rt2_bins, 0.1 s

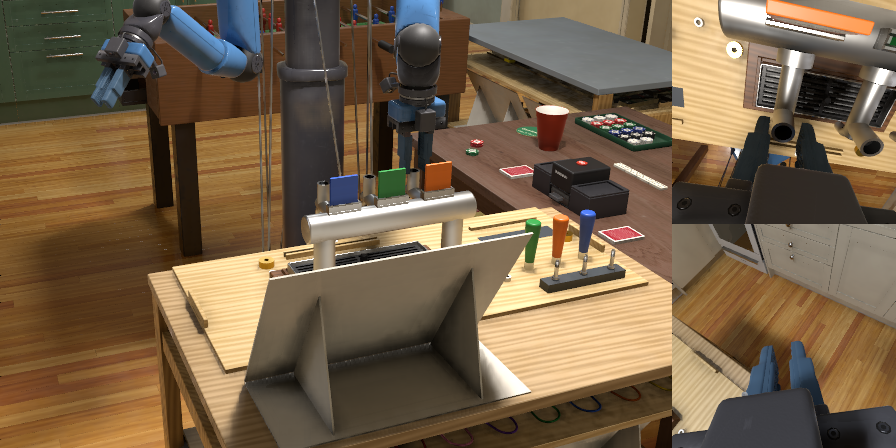R 392 -478 341, 63 -44 -64, -58 -81 0, 16. L 599 87 252, 0 0 -100, 22 -98 0, 28. Base. Camera 2126 -322 838, -90 15 -41, 17 99 1

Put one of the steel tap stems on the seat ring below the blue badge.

0 128 128 128 128 128 128 213 130 132 133 129 125 128 179 128 128 128
